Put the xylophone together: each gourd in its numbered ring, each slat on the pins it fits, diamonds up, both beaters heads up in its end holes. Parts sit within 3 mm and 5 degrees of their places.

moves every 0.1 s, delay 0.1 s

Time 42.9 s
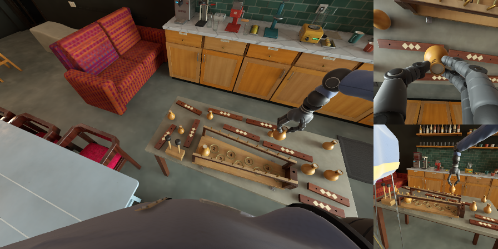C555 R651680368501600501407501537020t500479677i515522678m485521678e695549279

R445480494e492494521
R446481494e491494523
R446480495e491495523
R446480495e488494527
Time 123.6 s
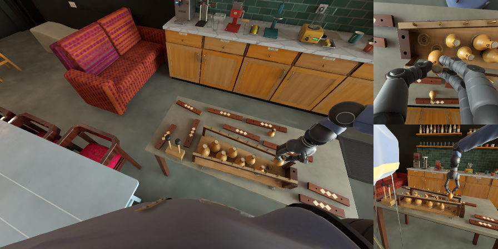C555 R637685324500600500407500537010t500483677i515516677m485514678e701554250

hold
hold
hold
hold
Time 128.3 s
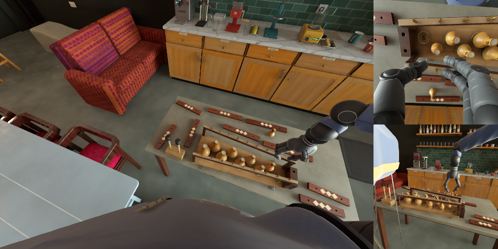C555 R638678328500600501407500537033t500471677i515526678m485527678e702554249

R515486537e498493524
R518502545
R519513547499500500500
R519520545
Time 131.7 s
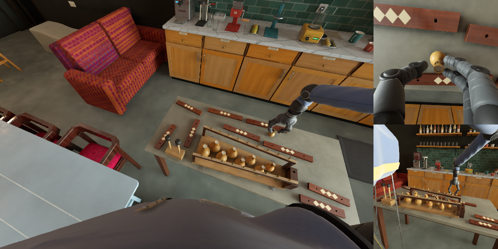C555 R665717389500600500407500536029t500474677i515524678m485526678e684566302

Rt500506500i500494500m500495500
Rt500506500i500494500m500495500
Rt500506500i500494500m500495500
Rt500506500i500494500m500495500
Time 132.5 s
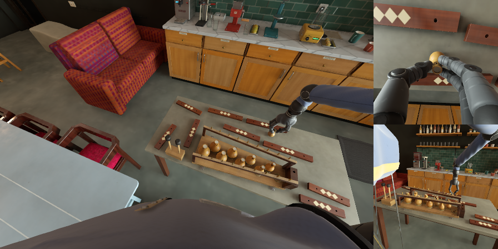C555 R665717389501600500407500536011t500483677i515514679m485518679e684566302

Ri500492497m500491497
Rt500511496m500490497
R499497499
R499490499t500510496m500490496e500497500
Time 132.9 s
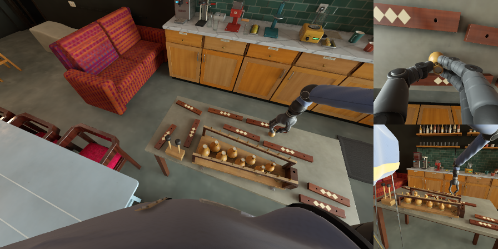C555 R665717389501600500407500536008t500485676i515513678m485518678e684566302

R499480499e502490497
R498465497e506486491
R498454494e508482487
R497446489500500500500e511480481
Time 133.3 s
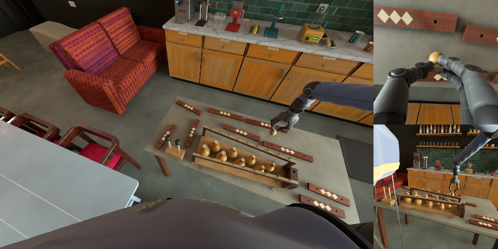C555 R665710389501600501407500536008t500485676i515513678m485517678e686562299

R495444484e512478476
R494448475
R493450469
R491457460
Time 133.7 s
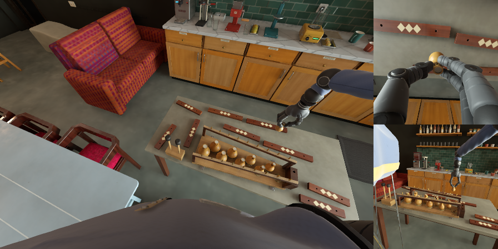C555 R663686381501600502407500536008t500485676i515513678m485517678e693552284

R489464454
R488472449
R487479446e511499455
R487486444e510501454
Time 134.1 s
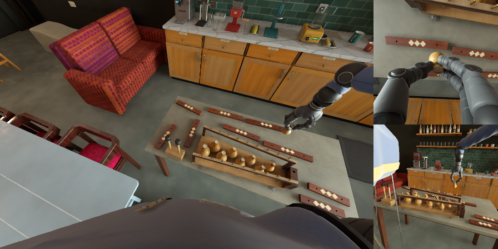C555 R659673365501600502407500536008t500485676i515513678m485517678e698550269

R487490443e508504454
R486494442e506506452
R486495442
R486496442
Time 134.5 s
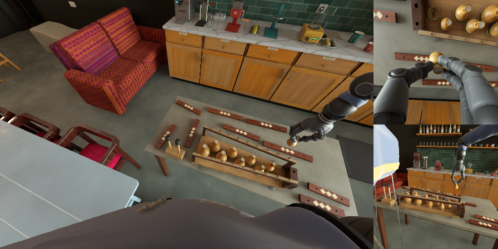C555 R654669340501600501407500536008t500485676i515513678m485517678e702552245

R487499442
R488509446
R488520452e498507462
R491532465e499507475
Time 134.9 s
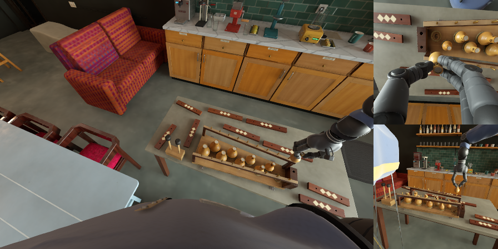C555 R649670320501600501407500536008t500485676i515513678m485517678e702554231

R494537478
R497532489
R498521495
R498509498
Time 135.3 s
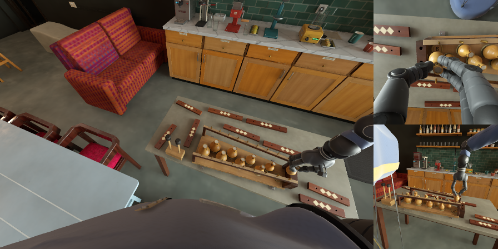C555 R647684310500600500407500536008t500485676i515513678m485517678e702556227

hold
R499498499
hold
hold
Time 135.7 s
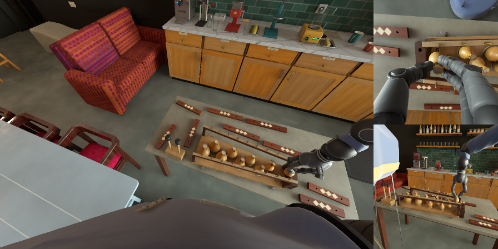C555 R647686309500600500407500536008t500485676i515513678m485517678e702556227

hold
hold
R498498500
hold
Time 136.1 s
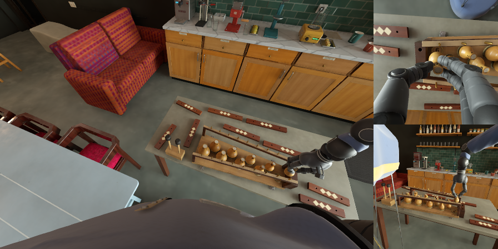C555 R647687309500600500407500536008t500485676i515513678m485517678e702556227

hold
hold
R499507499
R499518499501499501500
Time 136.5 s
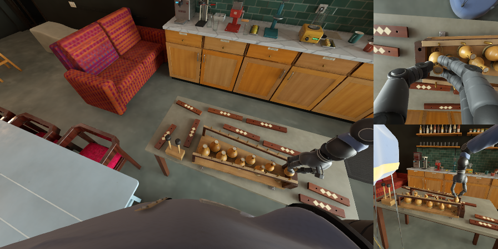C555 R647688309500600500407500536008t500485676i515513678m485517678e702556228

R498532498
R498541496502500501500
R499542497
R499536498
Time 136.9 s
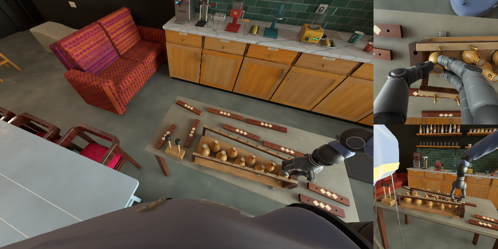C555 R646701309499600501407498536008t500485676i515513678m485517678e702556233

R499524499
R499514499
R498506499
hold
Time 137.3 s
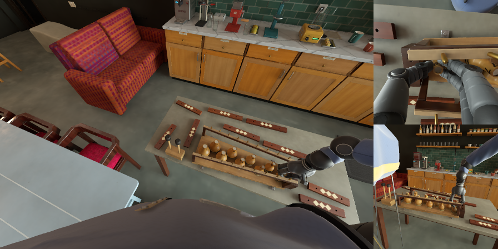C555 R646711309499600502407498536008t500485676i515513678m485517678e702558239

Rm500489495
R499498499
hold
hold
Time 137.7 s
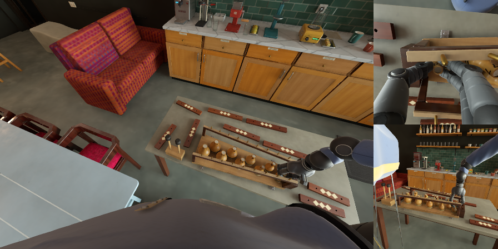C555 R646711309499600502407498536008t500485676i515513678m485517677e702558239

R499499499500499500500t500505498i500497499m500494498
R499500499500498500500t500499500i500499500m500500501
Rt500499500i500502500m500501500
Rt500498500i500503500m500503500
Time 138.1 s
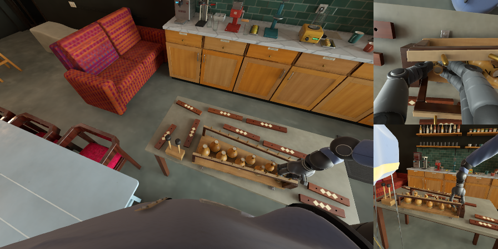C555 R646711309498600502406498534010t500484676i515513678m485518678e702558239

Rt500497500i500504500m500504500
Rt500492500i500510500m500508500
Rt500492500m500507500
Rm500504500
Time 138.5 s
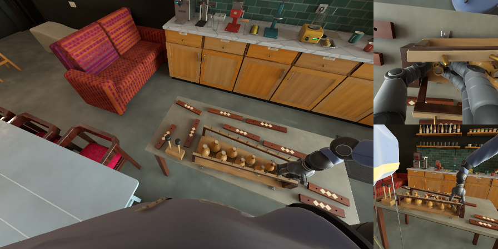C555 R646712309498600502406498534022t500478676i515520678m485524678e702558239

Rm500499500
hold
hold
R499498499
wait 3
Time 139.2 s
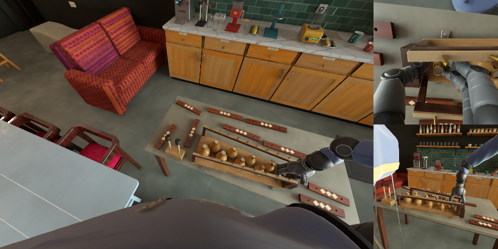C555 R646712308498600502406498534028t500474676i515524678m485525678e702558239

R499493499
R499485499
R499475499
R499468498
R499465498
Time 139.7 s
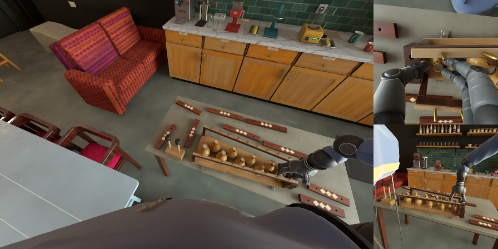C555 R646705308498600502406498534028t500474676i515524678m485525678e702557233

R499467499
R499474500
R499482500
R499491499
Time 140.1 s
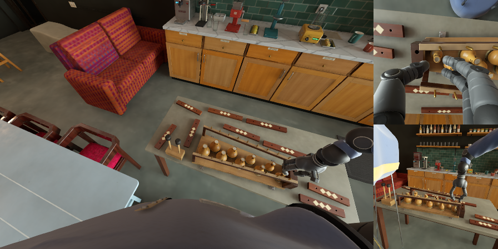C555 R646694309498600503406497534028t500474676i515524678m485524678e702556228

hold
hold
hold
Rt500497501i500503501m500503501
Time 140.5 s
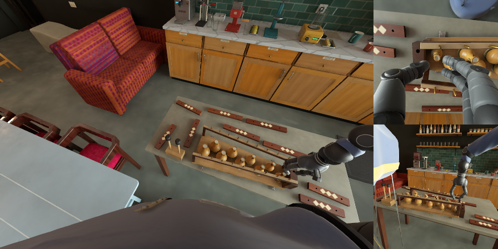C555 R646692308498600502406498534028t500474676i515524678m485524678e702555227

Rt500481506i500519505m500519505
Rt500461506i500536505m500536505
Rt500445501i500553501m500553501
Rt500452495i500549496m500549496
